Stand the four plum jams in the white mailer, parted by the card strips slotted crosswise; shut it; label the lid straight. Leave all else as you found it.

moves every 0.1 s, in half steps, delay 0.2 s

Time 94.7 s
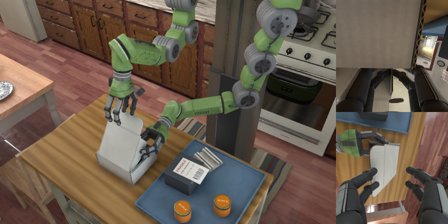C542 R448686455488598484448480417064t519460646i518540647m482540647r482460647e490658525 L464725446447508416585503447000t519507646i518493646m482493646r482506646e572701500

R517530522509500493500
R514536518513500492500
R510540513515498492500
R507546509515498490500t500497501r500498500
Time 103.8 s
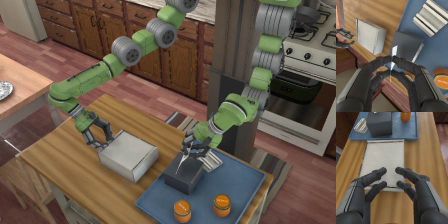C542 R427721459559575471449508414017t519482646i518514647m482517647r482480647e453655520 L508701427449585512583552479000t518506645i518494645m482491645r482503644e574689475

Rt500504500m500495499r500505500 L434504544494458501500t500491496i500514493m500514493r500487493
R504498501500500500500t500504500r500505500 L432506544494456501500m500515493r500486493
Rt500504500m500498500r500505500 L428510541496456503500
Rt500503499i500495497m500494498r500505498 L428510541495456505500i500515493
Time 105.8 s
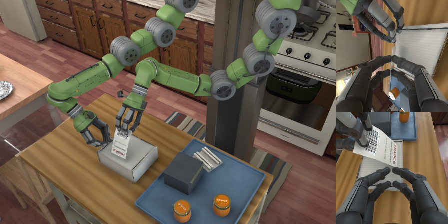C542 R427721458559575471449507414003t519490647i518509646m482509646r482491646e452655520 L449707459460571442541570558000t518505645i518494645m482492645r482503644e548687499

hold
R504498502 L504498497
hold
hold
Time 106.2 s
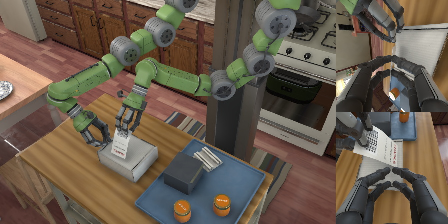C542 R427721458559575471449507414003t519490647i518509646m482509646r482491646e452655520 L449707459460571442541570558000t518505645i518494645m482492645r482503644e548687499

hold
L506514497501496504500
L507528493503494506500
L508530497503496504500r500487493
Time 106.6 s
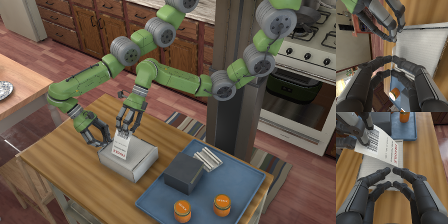C542 R427721458559575471449507414003t519490647i518509646m482509646r482491646e452655520 L449707459460571442540570558000t518505645i518494645m482492645r482503644e548687498

R504496501 L509524505502498502500
L513520512
L514520516
L516520518502500498500
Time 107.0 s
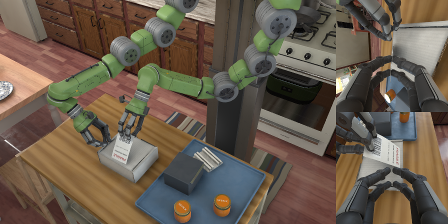C542 R427721458559575471449507414003t519490647i518509646m482509646r482491646e452655520 L450714458460571442537570561000t518505645i518494645m482492645r482503644e550689498

R504498502 L516524518507500495500
L514526516509500495500
L512528514509500495500
L511526511507500495500
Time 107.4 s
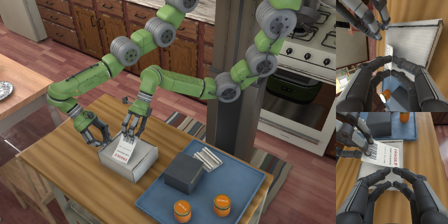C542 R427721459559575471449507414003t519490647i518509646m482509646r482491646e452655520 L453718462461573444538568563000t518505645i518494645m482492645r482503644e553690499

L507524507507500495500
L505522505507500495500
L506518503506500497500
L504510502m501515492r501488494
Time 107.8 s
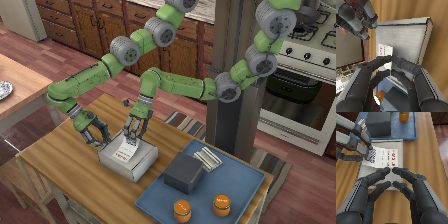C542 R427721458559575471449507414003t519490647i518509646m482509646r482491646e452655520 L454724464464578448540563566000t518505645i518494645m482492645r482503644e553690499

hold
hold
hold
R526504485495500491500e501512494 Le498496500
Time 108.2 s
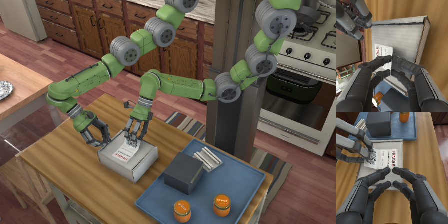C542 R427721459559575471449507414003t519490647i518509646m482509646r482491646e452655520 L454726465465579450541561568000t518505645i518494645m482492644r482503644e553690499

R550510468490500483500e504524488 Le498494500
R561514461489502476500e504520484
R557514463489502478500
R539524479492500487500
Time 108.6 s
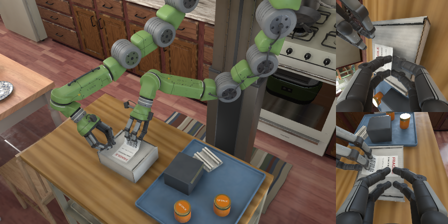C542 R433723454565569468449508414003t519490647i518509646m482509646r482491646e452657518 L454726465465579450541561568000t518505645i518494645m482492644r482503644e553690499

R517530494
R506522501
hold
R507498505m500505502
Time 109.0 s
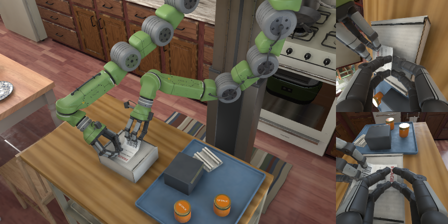C542 R439727449571561464450507414003t519490647i518509646m482506645r482490646e452659515 L455726465465579450541561568000t518505645i518494645m482492644r482503644e553690499

R512484502502500498500m500505503
R521482493m500505502
R528490485m500501501
R527510491
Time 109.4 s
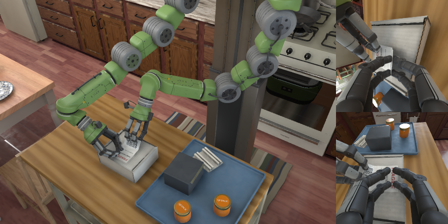C542 R440725449571561465450508414003t519490647i518509646m482510647r482490646e452659516 L454727464465579450541561568000t518505645i518494645m482492644r482504645e553690499

R519522496m500499499
R508520501m500499499
R507516505 L502500498
R509500505m500502502
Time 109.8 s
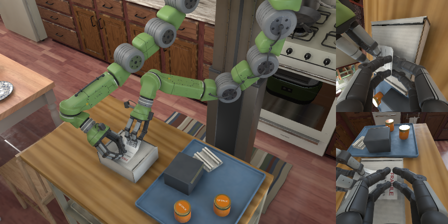C542 R443726446570561464450507414003t519490647i518509646m482508645r482490646e455660515 L455726465464579450541561568000t518505645i518494645m482492644r482504645e553690499

R512484502m500503503 Lt500493497i501511494m501511495r501490495
R521482491 L504498502500502498500t500498499i500504499m500504499r500497499
R528490483 L507496505500504500500t500500499i500499500m500499500r500501500
R528510489m500499499 L507496507500504500500t500501500i500499500m500499500r500502500
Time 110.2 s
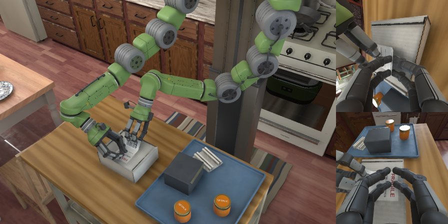C542 R444725446571561465450508414003t519490647i518509646m482510647r482490646e456661515 L454727464465579450541561568000t518506645i518494645m482492644r482504645e553691499

R516524498m500499499 L507496507500506500500t500502500i500498500m500498500r500502500
R508520501 L507496505500510500500t500502500i500497500m500498500r500503500
R505518505 L505498505500512500500t500503500i500497500m500497500r500503500
Rm500505503 L503496504500518502500
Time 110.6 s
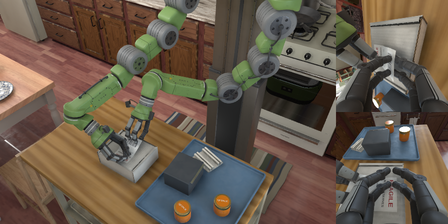C542 R447727443571561464450508414003t519490647i518509646m482506645r482490646e458662514 L455726465463579452544561566000t518508645i518492645m482490645r482507645e554691499

Rm500506503r500500501 L505494507500522502500t500503499m500499500r500502500
Rm500507504 L507496509500524500500t500509500i500494501m500494501r500511500
Rm500509504 L506496513500526500500t501512500i500493501r500513500
Rm500510504 L508494519502524500500t501513501i500493501m500494501r500513500
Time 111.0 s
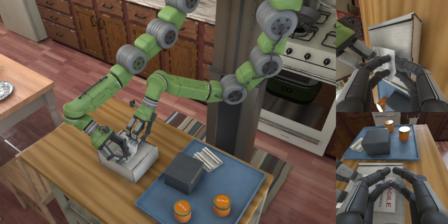C542 R447727443571561464450508414003t519490647i518509646m482504644r482490646e457661513 L456726465457579456552562559004t518510645i518489645m482488645r482510646e558692498

R509516507m500512505r500503501 L509494521502522500500t501510501m500497501r500510501
L512496520500518500500t500504501m500498501
Rr500505500 L516498520500516500500t500497501r500507501
Rm500510504r500505499 L516496518502514500500
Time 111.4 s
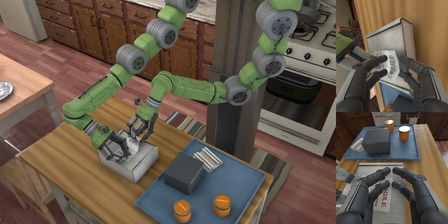C542 R447727444571561464450508414003t519490647i518509646m482506645r482487647e457661514 L457726468450579464561561550026t519524646i518482646m482482646r482520646e563694498

Rm500511505r500504500 L516498516502514500500t500496500r500503500
Rr500502500 L511498511500510500500i500502499m500502499
Rm500512505r500502499 L507498509500506500500t500495498i500508498m500508498r500491498
Rm500513505 L504498502500504500500i500507498
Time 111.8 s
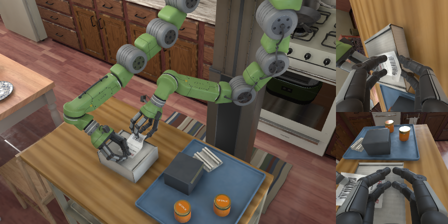C542 R447727444570561464450508414003t519490647i518509646m482507645r482491647e457661514 L461725473447579469566561544022t519520647i518482646m482481647r482525647e567695498

Lr500491498
Rm500514505 Li500502500r500497500
Rm500515506
Rm500516506 L500500500t500499500
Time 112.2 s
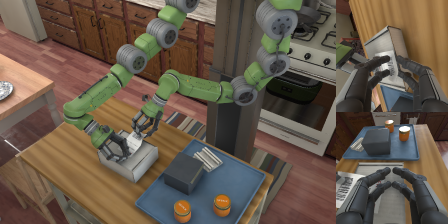C542 R447727444570561464450507414003t519490647i518509646m482506645r482491647e457661514 L461725473446579470567561542011t519515645i518488644m482489645r482516645e569695498

Lr500499500
Rm500517506 Lt500500501i500499501m500499501r500500501
Rm500518506 L498502498
Rm500518507 Li500498501r500501501
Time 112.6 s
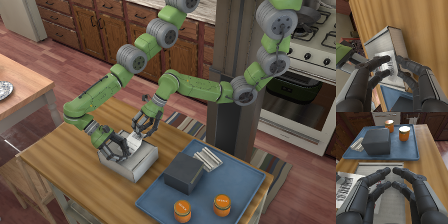C542 R447727444570561464450507414003t519490647i518509646m482506645r482491647e457661514 L461725474446579470567561542010t519515645i518489645m482489645r482516645e569695498

Rm500519507 Li500499500r500501500
Rm500520507r500502499
Lm500499500
R507502505m500521507 Lr500501500
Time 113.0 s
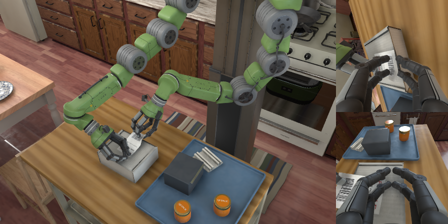C542 R447727444570561464450507414003t519490647i518509646m482507645r482491647e457661514 L461725473446579470567561542012t519515646i518487646m482488646r482517646e568695498

R505476507m500522507r500499500
R492462513503502506500e516510520 Li500499501m500499501
R468466526505502521500m500504501
R457482539506504529500m500488496 L502496500
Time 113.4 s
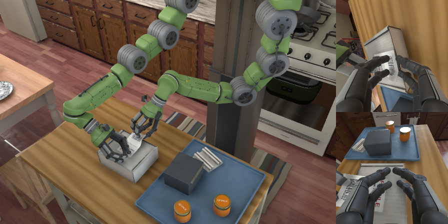C542 R447724444570562465450508414003t519490647i518509646m482523651r482492646e458662515 L460726473446579470567561542012t519515646i518487645m482487646r482518646e568695498

R454490543506504529500m500484495 L496496498
R463494536505502523500m500487496 L489496493
R475498521504500515500 L485498488
R489500509503500508500m500497499 L484498486
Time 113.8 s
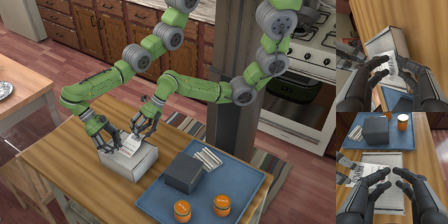C542 R437721452556575466446502416003t519490647i518509646m482514648r482491646e462664521 L459725473446579470567561542013t519515646i518486646m482486647r482518646e568695498

R498500502 L486500486
L487498490
L491498493
L493496495
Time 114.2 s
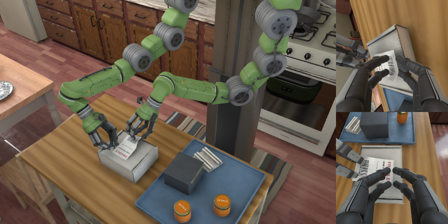C542 R434721454552579467446500416003t519490647i518509646m482510647r482491646e463665522 L456725470446579470567561542013t519515646i518486646m482486647r482518646e564694497

L497496496
hold
L502500498
L502500500
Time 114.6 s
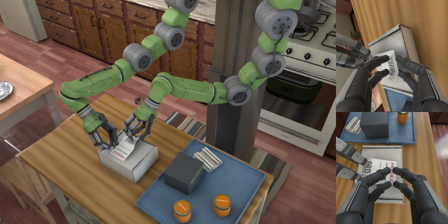C542 R435721454552579467446500416003t519490647i518509646m482510647r482491646e463665522 L454725469446579470567561542013t519515646i518486646m482486647r482518646e562693497

hold
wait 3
L506498501
hold
hold
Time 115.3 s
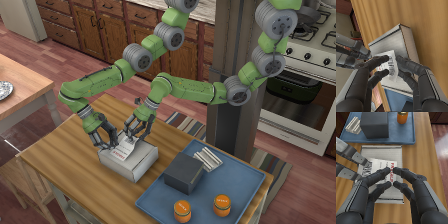C542 R435721454552579467446500416003t519490647i518509646m482510647r482491646e463665522 L454725469446579470567561542013t519515646i518486646m482486647r482518646e562693497

hold
R509502495 L500498502
R515508490 L497498506
R517514490
R517518492
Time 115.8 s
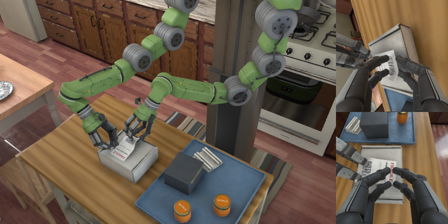C542 R435721454552579467446500416003t519490647i518509646m482510647r482491646e463665522 L454725469446579470567561542013t519515646i518486646m482486647r482518646e562693497

R513526496
R508532499
R504522501
hold
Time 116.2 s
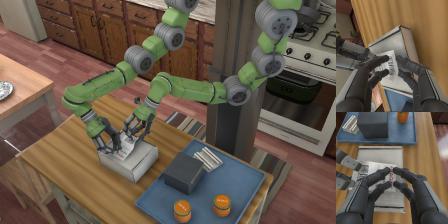C542 R438726452552579467446501416003t519490647i518509646m482510647r482491646e464667522 L453725469446579470567561542013t519515646i518486646m482486647r482518646e562693497

R503498504r500500501 Lt500504501i500495500m500495500r500502501
R506484501m500503501
R522480489m500502501
R535490478m500501501 Lr500501500
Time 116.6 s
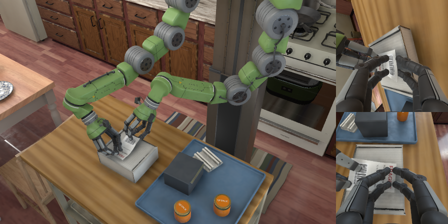C542 R438727451552579467446500416003t519490647i518509646m482508646r482491646e464667521 L454725469446579470567561542013t519515646i518486646m482486647r482517646e562693497

R530510484 Lr500501500
R517524494m500499500
R504520501
hold
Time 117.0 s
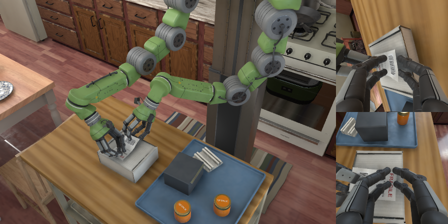C542 R442726448552579467446501416003t519490647i518509646m482510647r482490647e467668521 L453725469446579470567561542022t519519647i518481646m482481647r482519647e562693497

R501500504r500501500
R506486503 Lr500501499
R519482490
R533490482
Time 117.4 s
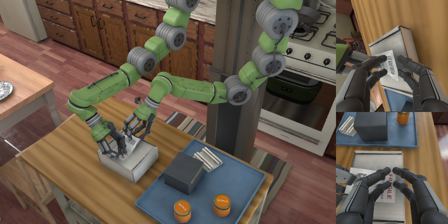C542 R443727448552579467446500416003t519490647i518509646m482509647r482490647e466668520 L454725469446579470567561542022t519519647i518481646m482481647r482519647e562693497

R530510486
R515522496
R504520501
R502516502 Lt500503500i500497500m500497500r500503500
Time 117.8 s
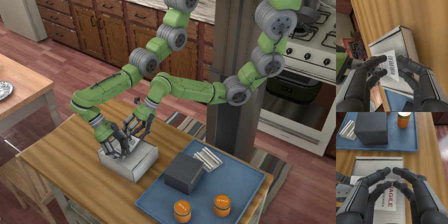C542 R447726445552579467446501416003t519490647i518509646m482510647r482490647e469669520 L453725469446579470567561542022t519519647i518481646m482481647r482520646e562693497

Lt500505500i500495500m500495500r500506501
Rm500502501 L502500500m500495500r500507501
Rm500503501 L502500500r500507500
R503516504
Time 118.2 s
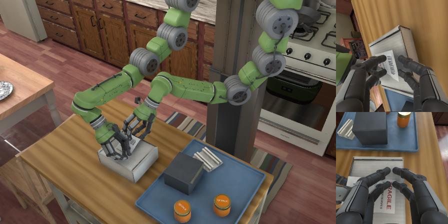C542 R447727445552579467446500416003t519490647i518509646m482508646r482489646e469669519 L454724469446579470567562542026t519521647i518479647m482479647r482520646e562693497

Rm500504501
Rm500504502r500502501 Lr500499500
Rm500504502r500502501 L500500502
Rm500504502r500502501 L502500502
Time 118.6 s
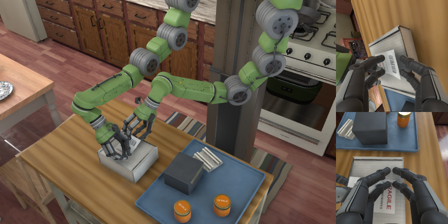C542 R447727445552579467446500416003t519490647i518509646m482508646r482490646e469669519 L454724469446579470567561542032t519524647i518476647m482476647r482527646e562693497

L504500502
Rm500504502 L504500502r500499500
L501500504
Rm500505502 L501500504
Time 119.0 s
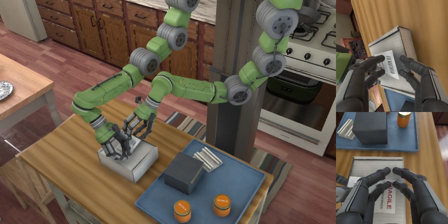C542 R447727445552579467446500416003t519490647i518509646m482509646r482490646e469669519 L454724470446579470567561542032t519524647i518476647m482476647r482525647e562693497

L502500502
L502500500
Rm500505503
L500500500
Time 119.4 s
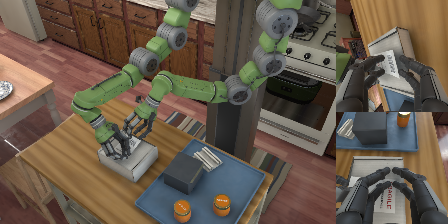C542 R447727445552579467446500416003t519490647i518509646m482509646r482491647e469669519 L455724471446579470567561542032t519524647i518476647m482476647r482524647e563693497

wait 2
Rm500506503
hold
L496500498
Rm500507502
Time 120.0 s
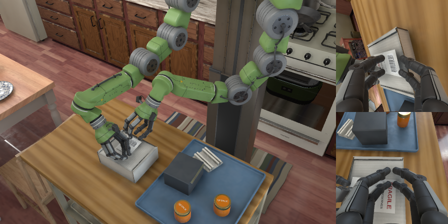C542 R447727445552579467446500416003t519490647i518509646m482508646r482490647e469669519 L455724471446579470567561542032t519524647i518476647m482476647r482524647e563693497

L498502498
Rm500507503
Rm500507503
R502514502t500498500i500503500m500510503r500498500 L506498503
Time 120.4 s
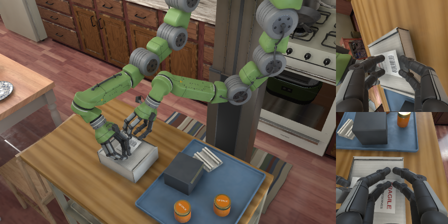C542 R447727445552579467446500416003t519490647i518509646m482509646r482491647e469669519 L454725471446579470567561542032t519524647i518476647m482476647r482524647e562693497

R504498502t500492499i500509500m500517502r500492500 L532492520500506500500
R505482507t500491499i500509500m500520502r500488500 L560484538500514500500
R517474522t500493500m500520502r500490500 L574478534500516500500
R531476542m500503499r500496500 L578472518500512500500
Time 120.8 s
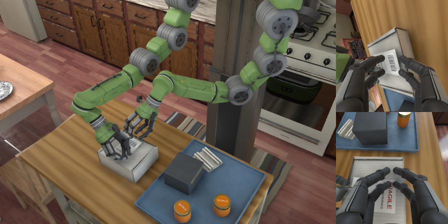C542 R447727445552579467446500416008t519488647i518512646m482511646r482489647e469669520 L457724472446579471567561541032t519524647i518476647m482476647r482524647e565694498

R541488558m500494498e540530547 L579470494
R543496560i500501500m500492499 L578470472e552508501
R536506551m500494499 L574472459e546508502
R527514540m500497500 L572474455e546502506
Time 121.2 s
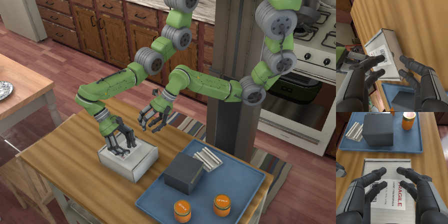C542 R452723452551579467446500416022t519481647i518518646m482525647r482481647e475672527 L472719476444579476571561535032t519524647i518476647m482476647r482524647e580695499

R515524522 L571470453e543494510
R509532509 L566474456500500500500e539494513
R504524502 L544484473e523496509
Le506498503
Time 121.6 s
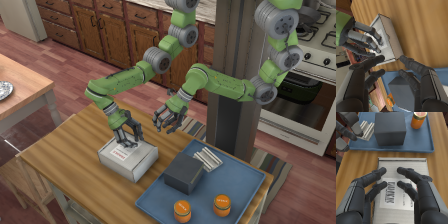C542 R457725461552579467446500416022t519481647i518519646m482519647r482481647e482677534 L487713467443579476571561535032t519524647i518476647m482476647r482524647e590696501

R501494508 L504498501
R493480511
R469478522
R451490536
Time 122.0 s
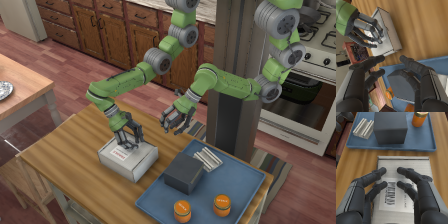C542 R457727461552579467446500416022t519481647i518519646m482519646r482481647e482678534 L493711464443579476571561535032t519524647i518476647m482476647r482524647e593695502

R462512531
R482526518
R497522506
R502508502
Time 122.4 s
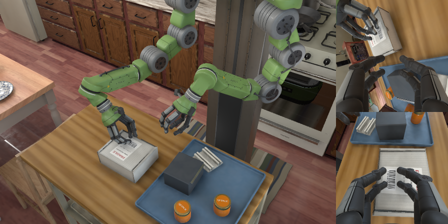C542 R450726466552579467446500416022t519481647i518519646m482519647r482481647e478675535 L492711464443579476571561535032t519524647i518476647m482476647r482524647e593695502

R499480506
R489450509t500497500i500503500m500505501r500497500
R466436516i500504500m500505500r500496500
R448442528t500497500m500504500
